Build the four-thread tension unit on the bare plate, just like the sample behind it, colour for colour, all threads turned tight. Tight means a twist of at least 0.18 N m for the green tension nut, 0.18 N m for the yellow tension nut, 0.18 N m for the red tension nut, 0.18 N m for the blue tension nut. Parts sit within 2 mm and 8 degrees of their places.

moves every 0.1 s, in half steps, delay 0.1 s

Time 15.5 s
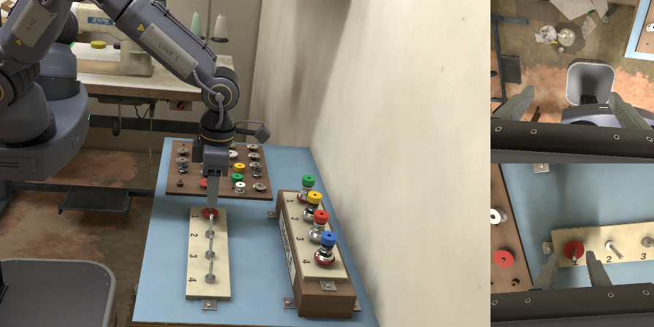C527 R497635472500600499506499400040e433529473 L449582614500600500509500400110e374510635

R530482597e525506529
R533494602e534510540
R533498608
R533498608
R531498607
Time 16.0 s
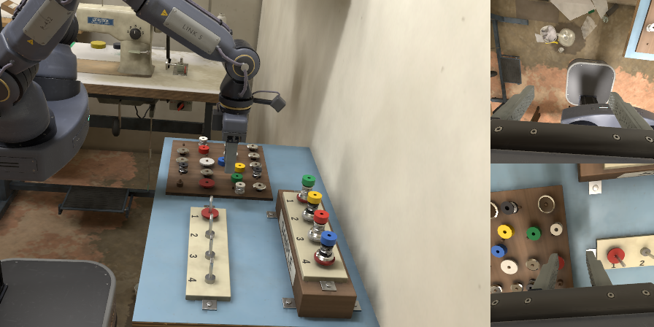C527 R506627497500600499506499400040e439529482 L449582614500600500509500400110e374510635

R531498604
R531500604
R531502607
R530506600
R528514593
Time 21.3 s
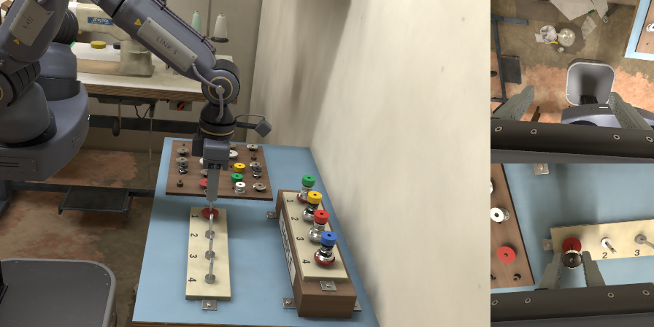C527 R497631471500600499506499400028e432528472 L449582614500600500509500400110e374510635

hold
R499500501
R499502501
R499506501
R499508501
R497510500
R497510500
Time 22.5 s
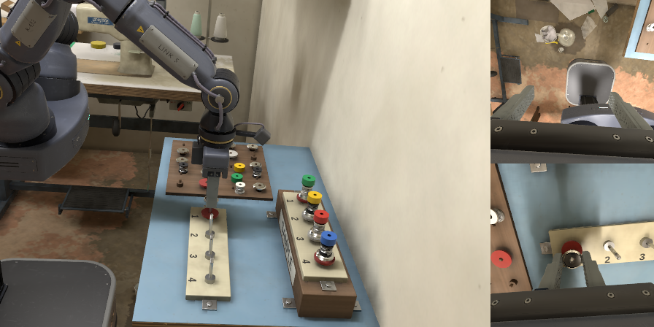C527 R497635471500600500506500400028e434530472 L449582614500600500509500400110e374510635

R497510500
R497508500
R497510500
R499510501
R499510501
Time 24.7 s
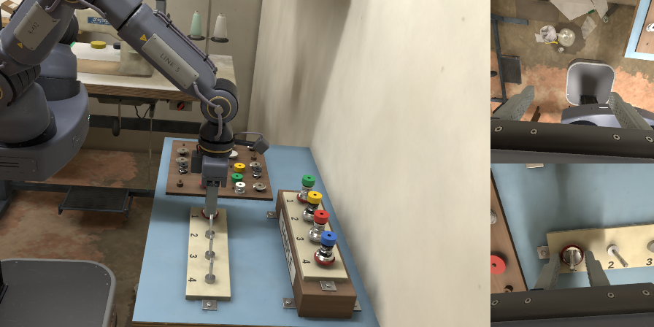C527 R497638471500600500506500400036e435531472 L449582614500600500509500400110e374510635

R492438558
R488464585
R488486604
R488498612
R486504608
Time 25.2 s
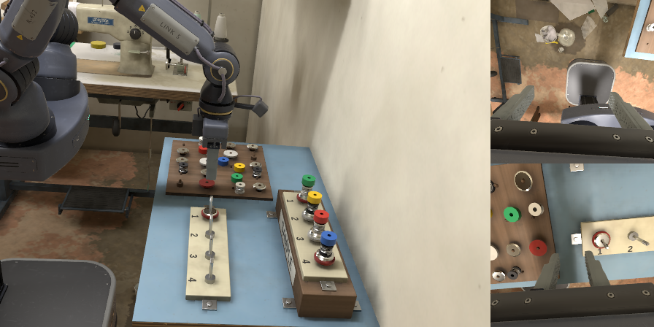C527 R495627488500600499506499400036e431524478 L449582614500600500509500400110e374510635

R486512602
R488524588
R492540570
R494546544
R496542519e526520505
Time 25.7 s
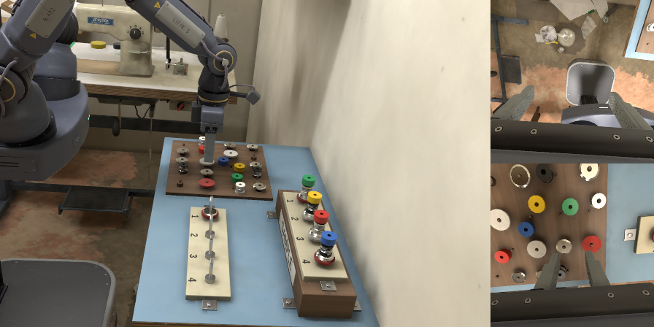C527 R493632513500600499506499400036e436525489 L449582614500600500509500400110e374510635

R497530503
hold
R499502499
hold
hold
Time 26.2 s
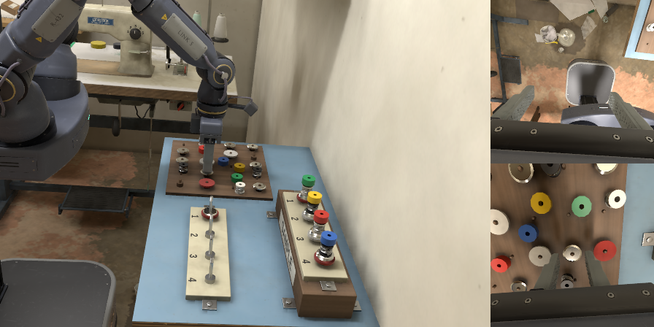C527 R492639516500600499506499400036e440528490 L449582614500600500509500400110e374510635

R499508499
R499520499
R497524500
R497518500
R499508499
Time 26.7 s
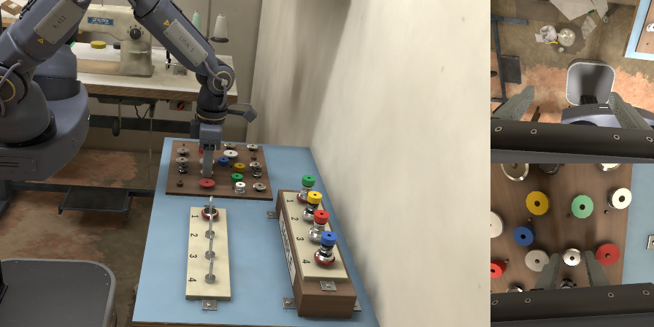C527 R492643516500600500506500400036e442530490 L449582614500600500509500400110e374510635

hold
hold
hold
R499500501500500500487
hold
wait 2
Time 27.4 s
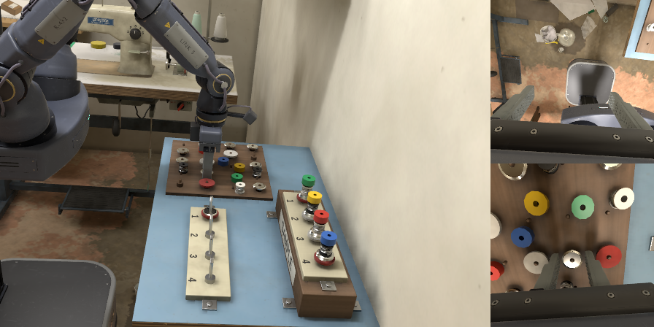C527 R492644516500600499506499400036e443530490 L449582614500600500509500400110e374510635

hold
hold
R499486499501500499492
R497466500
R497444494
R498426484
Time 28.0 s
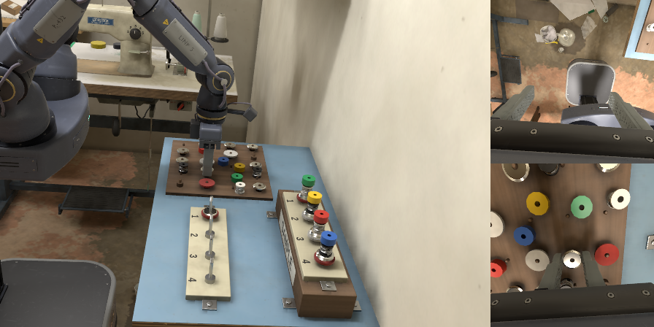C527 R492641515501600500506500400028e441529490 L449582614500600500509500400110e374510635

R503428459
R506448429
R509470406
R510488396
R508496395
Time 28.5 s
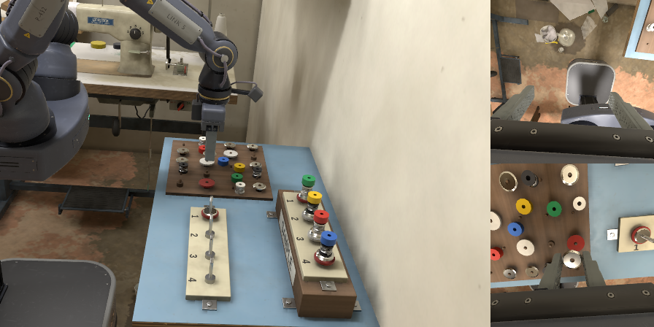C527 R494626502500600500506500400029e431523482 L449582614500600500509500400110e374510635

R510498394
R508502401
R506510415
R504516438
R502522469
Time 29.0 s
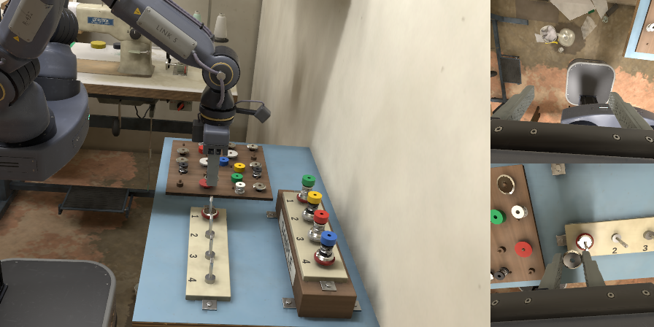C527 R497627475500600500506500400028e430526474 L449582614500600500509500400110e374510635

R500520489
R499510499
hold
hold
hold
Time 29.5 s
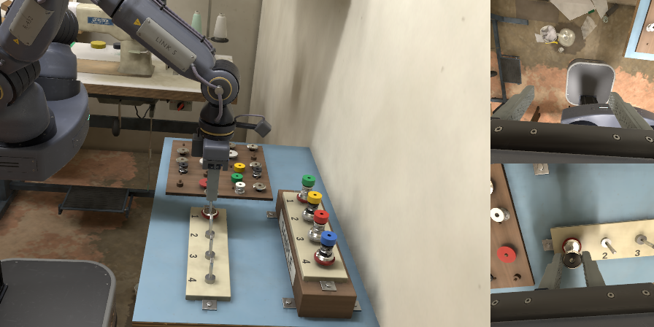C527 R497631471500600500506500400028e432528472 L449582614500600500509500400110e374510635

R499500501
R499504501
R499506501
R499508501
R497510500
R497510500
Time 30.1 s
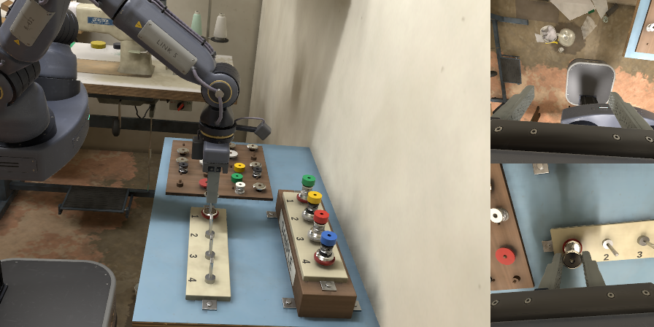C527 R497633471500600500506500400028e432529472 L449582614500600500509500400110e374510635

R497510500
R499510501
R499510501
R497510500
R497510500
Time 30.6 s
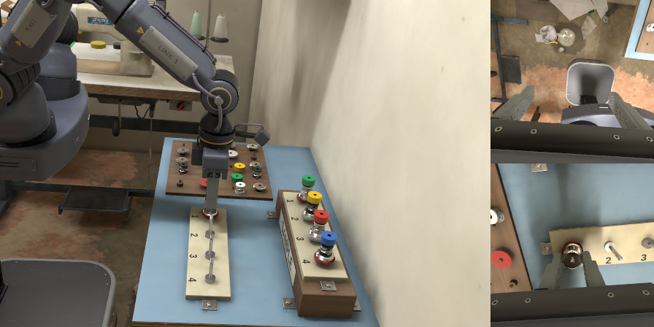C527 R497636471500600500506500400028e434530472 L449582614500600500509500400110e374510635

R497510500
R499510501
R499510501
R499510499
R499510499
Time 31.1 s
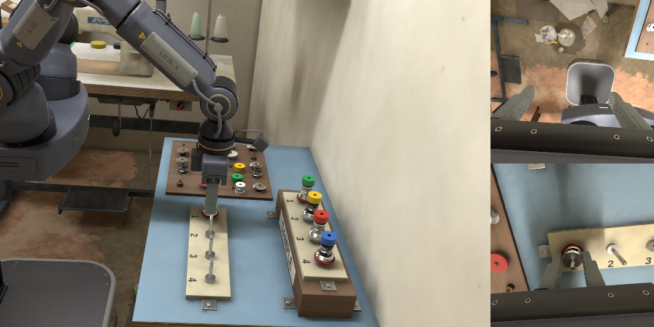C527 R497639471500600500506500400028e435531472 L449582614500600500509500400110e374510635

R499506501
hold
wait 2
R497498500500500500510
R499498499500500500505
hold
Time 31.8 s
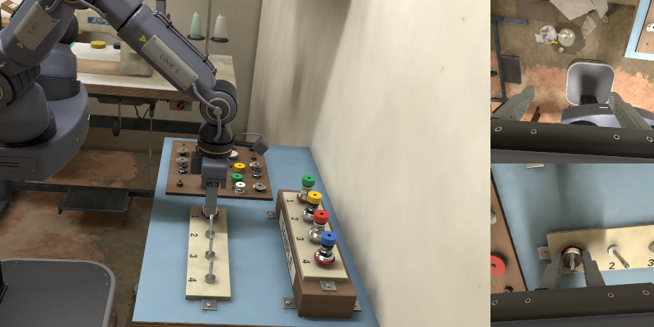C527 R497640471500600500506500400028e436532471 L449582614500600500509500400110e374510635

R499498501
R499486501
R499464501
R505446513500498500500
R514436535
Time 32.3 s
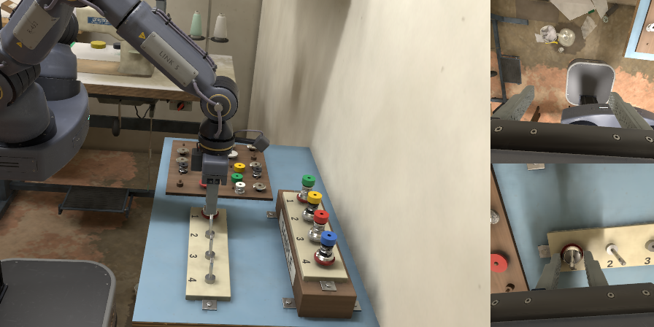C527 R497639471500600500506500400033e435531472 L449582614500600500509500400110e374510635

R527448561500498500500
R541470582500496500500
R544496591500494500500
R544510593500492500500
R538526580500492500500
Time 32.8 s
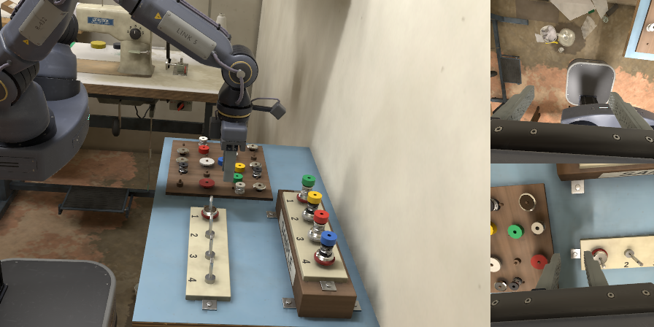C527 R505627487500600500510500400033e438530479 L449582614500600500509500400110e374510635

R527542559500494500500
R515548536500496500500
R506542514e521526501
R500528503501498499500
hold
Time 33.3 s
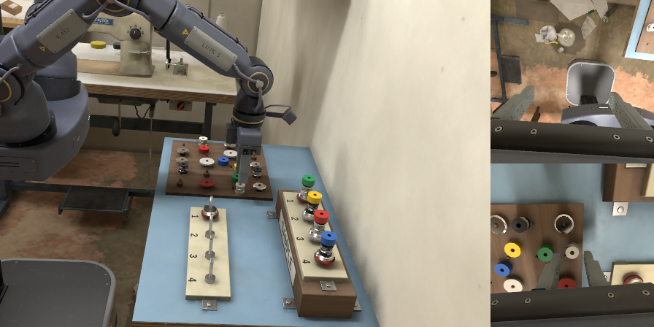C527 R512636501500600500514500401033e447537485 L449582614500600500509500400110e374510635

hold
R497498500
hold
R499504499
R499512499
R499518499
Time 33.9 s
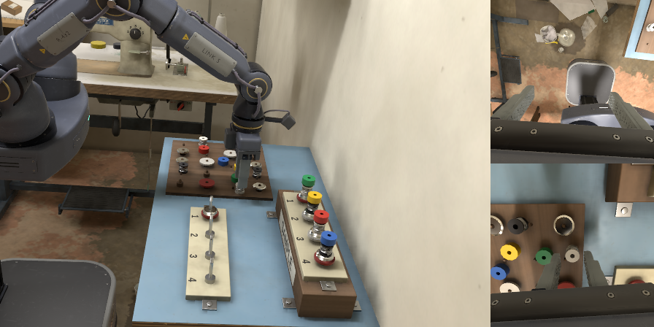C527 R512639501500600500515500401033e448538485 L449582614500600500509500400110e374510635

R497518500
R499512501
R499506501
hold
R499498499
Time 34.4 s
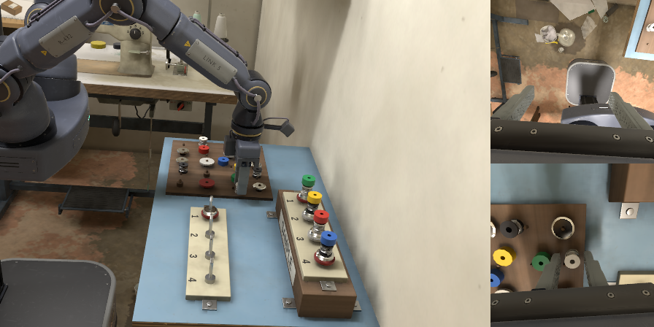C527 R512643501500600500515500401033e449540485 L449582614500600500509500400110e374510635

hold
R497498500500500500482
R497498500
hold
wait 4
R499498501499500499492
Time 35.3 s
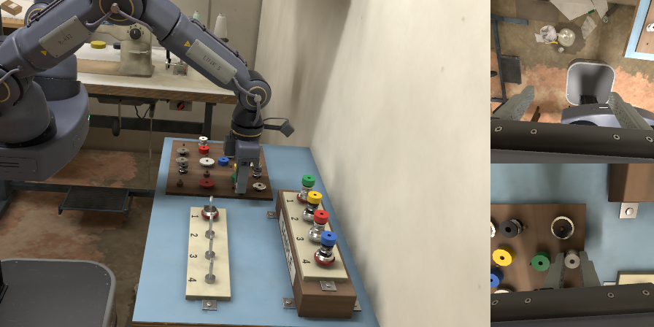C527 R512643501500600500515500401021e449540485 L449582614500600500509500400110e374510635

R499486501
R497464500
R496440496
R493424490500502500500
R484424471501504501500
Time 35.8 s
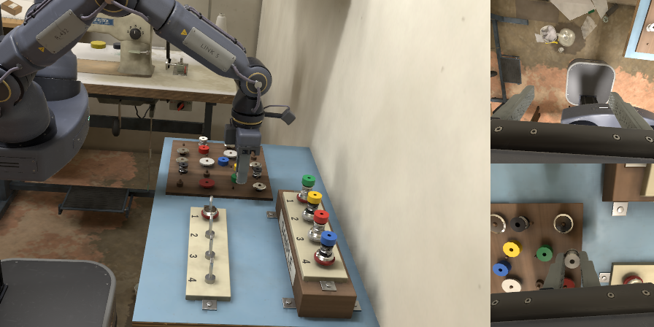C527 R512637501501600500515500401020e447537485 L449582614500600500509500400110e374510635

R470442441501506501500
R458466419500508500500
R452484408499508501500
R452498411499506501500
R457506418500506500500
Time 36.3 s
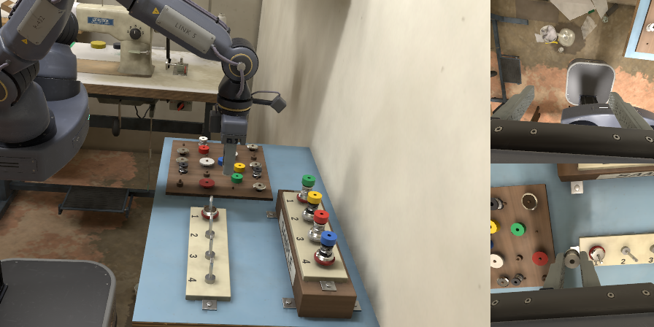C527 R503624482500600500509500400020e435528478 L449582614500600500509500400110e374510635

R469514440
R481520465
R491518486
R497510497
hold
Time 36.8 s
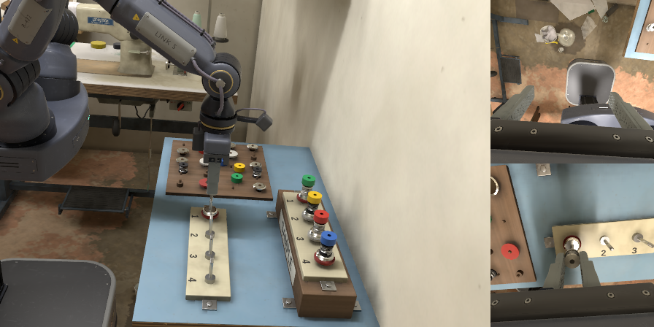C527 R497628471500600500507500400020e430527472 L449582614500600500509500400110e374510635

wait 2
R497500500
R497502500
R497506500
R499508501
R499510501
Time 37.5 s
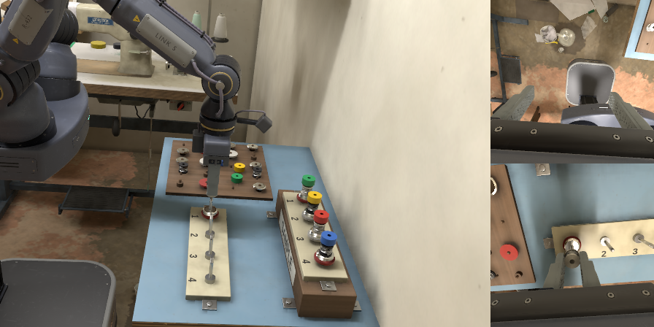C527 R497629471500600500507500400020e431528472 L449582614500600500509500400110e374510635

R497510500
R497510500
R499510501
R499510501
R497510500
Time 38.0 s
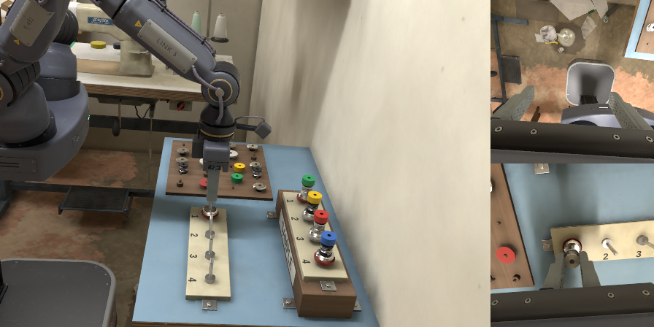C527 R497632471500600500507500400020e432529472 L449582614500600500509500400110e374510635

R497510500
R497510500
R499510499
R497510500
R499510501
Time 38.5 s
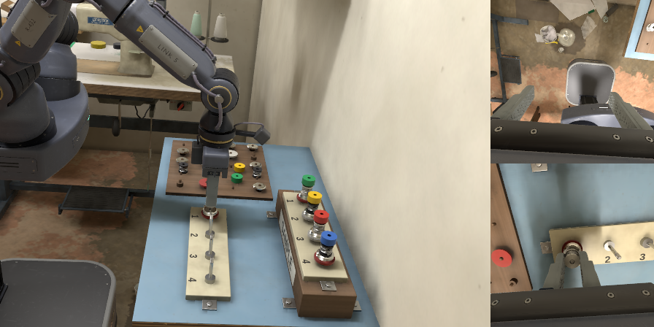C527 R497635471500600500507500400020e434530472 L449582614500600500509500400110e374510635

R499510501
hold
hold
R497498500
hold
R497498500500500500516
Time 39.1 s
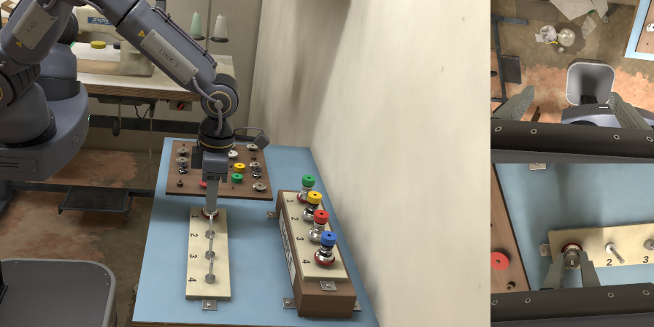C527 R497637471500600500507500400020e435531472 L449582614500600500509500400110e374510635

hold
hold
hold
R500496500
R499480501
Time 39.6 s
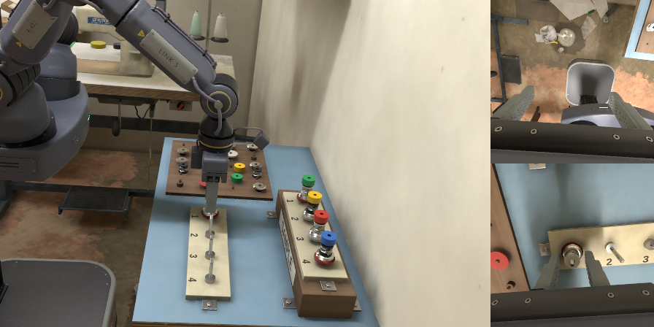C527 R497637471500600500507500400036e434531472 L449582614500600500509500400110e374510635

R500462506
R508450529
R517452557
R524468583
R528486595
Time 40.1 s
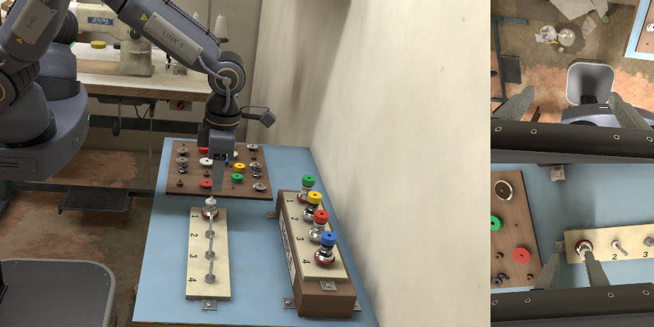C527 R500627479500600500507500400036e433528475 L449582614500600500509500400110e374510635

R528498598
R528504595
R527510591
R524518583
R517534563
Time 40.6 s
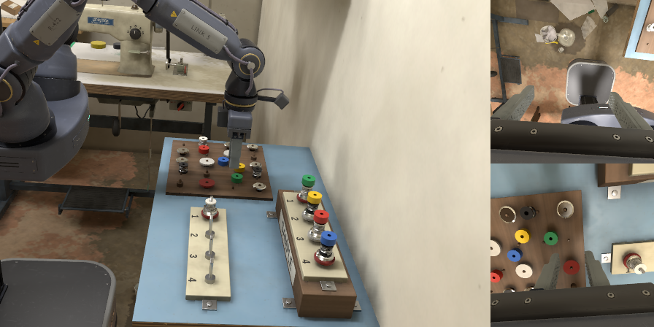C527 R507628502500600500507500400036e441530486 L449582614500600500509500400110e374510635

R513546542e533530517
R506544520
R500532506
R497518500
hold
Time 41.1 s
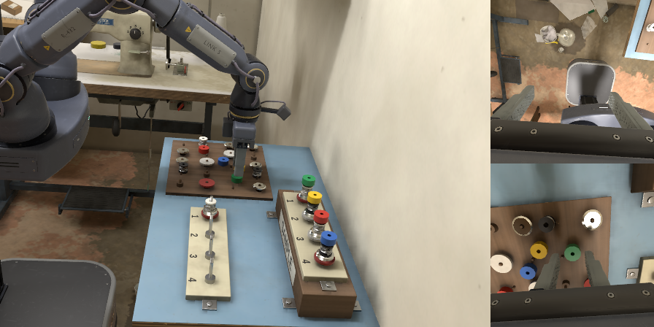C527 R510639512500600500507500400036e448536491 L449582614500600500509500400110e374510635

R499500499
hold
hold
R499508499
R499518499
R499520499
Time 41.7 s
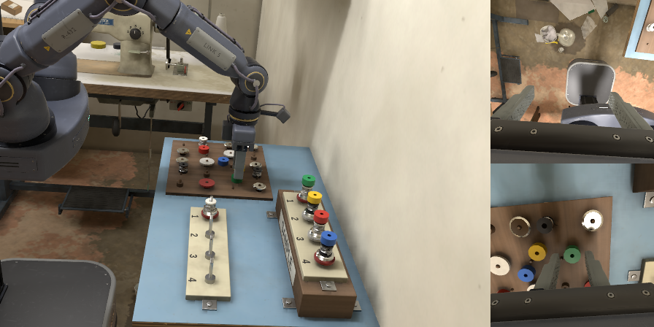C527 R510640512500600500507500400036e449537491 L449582614500600500509500400110e374510635

R497516500
R497508500
hold
hold
R499500501500500500483
hold
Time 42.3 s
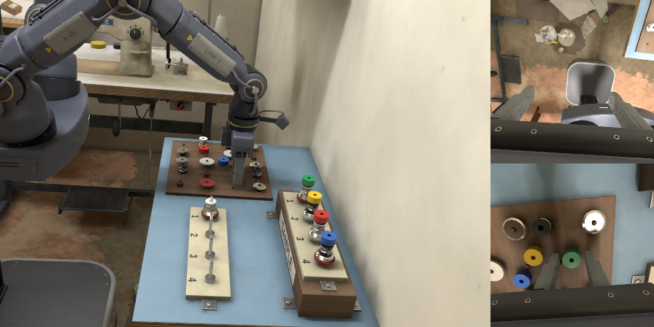C527 R510644512500600500507500400036e450539491 L449582614500600500509500400110e374510635

hold
R499498499
hold
hold
R497488500
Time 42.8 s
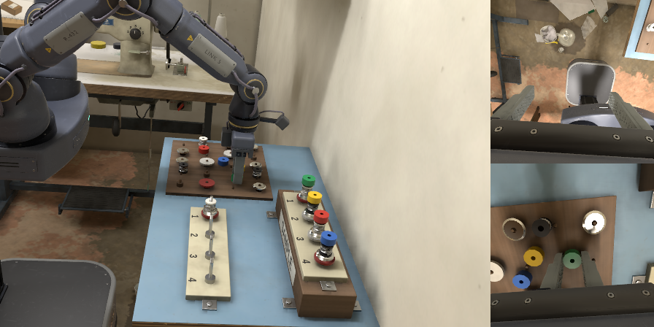C527 R510644512500600500507500400025e450539491 L449582614500600500509500400110e374510635

R497468500500500500490
R499444499
R498424493
R491424475
R480438445
